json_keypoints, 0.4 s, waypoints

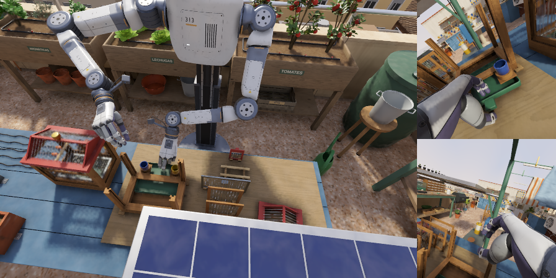R 573 -198 345, 40 51 -76, 86 9 51, 29, tips 15 24 125, 24 69 126, 6 69 125, -10 40 66, -21 39 59. L 473 -128 44, 13 -16 -98, -99 -7 -12, 47, tips 15 -15 124, 24 -77 125, 6 -78 125, -10 -42 60, -22 -41 54. Base. Camera 939 132 923, -59 -6 -81, -14 99 3
{"right": {"points": [524.8, -258.9, 436.3, 551.6, -200.0, 332.3, 593.7, -195.5, 357.4], "thumb": [15.5, 24.4, 124.6], "index": [24.0, 68.6, 125.7], "middle": [6.5, 68.7, 125.3], "ring": [-9.6, 40.1, 65.6], "little": [-21.4, 39.0, 59.4]}, "left": {"points": [458.0, -109.8, 161.2, 440.0, -130.6, 39.7, 506.6, -126.2, 47.7], "thumb": [14.8, -15.2, 124.5], "index": [23.7, -77.2, 125.4], "middle": [6.4, -77.6, 125.5], "ring": [-10.0, -41.7, 59.6], "little": [-21.9, -40.7, 53.9]}, "base": [0.0, 0.0, 0.000]}

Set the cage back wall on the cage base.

{"right": {"points": [524.9, -258.8, 436.4, 551.7, -199.9, 332.4, 593.7, -195.4, 357.4], "index": [24.0, 68.5, 125.7], "ring": [-9.6, 40.1, 66.2], "little": [-21.2, 39.0, 59.4]}, "left": {"points": [416.2, -126.8, 157.4, 451.1, -129.9, 37.8, 508.2, -126.5, 73.4], "thumb": [14.9, -15.4, 124.4], "index": [23.6, -78.2, 125.4], "middle": [6.4, -77.7, 125.5], "ring": [-10.0, -40.6, 65.0], "little": [-21.3, -39.4, 58.9]}, "base": [0.0, 0.1, 0.000]}
